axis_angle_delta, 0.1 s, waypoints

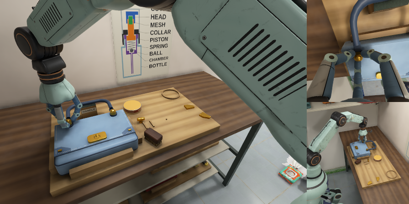R 491 339 107, 0 0 -100, -63 -78 0, 17, tips 0 -16 146, 14 8 145, -15 8 146. Base. Camera 12 278 462, 73 -40 -56, -45 -89 4

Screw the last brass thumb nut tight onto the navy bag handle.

position: -0.1 0.1 -0.2; rotation: 0.26 0.19 -0.95 0.5; gripper: 2.6; thumb: 0.0 -0.4 0.0; index: 0.3 0.2 0.0; middle: -0.4 0.2 0.0
base: 0.0 0.0 0.0
